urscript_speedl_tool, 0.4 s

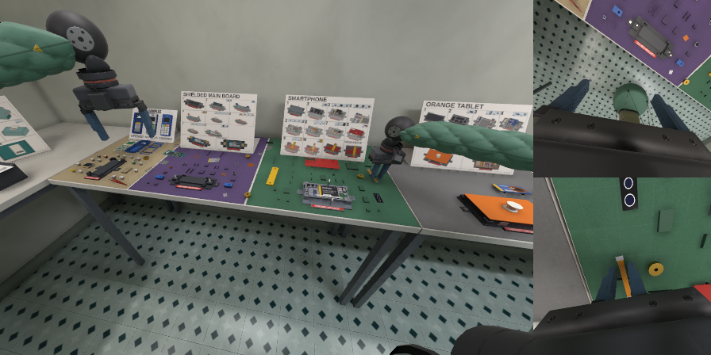R 470 460 602, 0 100 0, -100 0 4, 21. L -386 208 465, 0 100 0, 98 0 17, 110. Base. Camera 487, 0 61 79, 100 0 0

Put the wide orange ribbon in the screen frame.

speedl(in_tool([-0.002, 0.001, 0.019, 0.00, 0.00, 0.01]), a=5) # right
rq_move(206) # right
speedl(in_tool([0.000, 0.000, 0.000, 0.00, 0.00, 0.00]), a=5) # left
rq_move(0) # left
set_base([0.000, 0.000, 0.000])
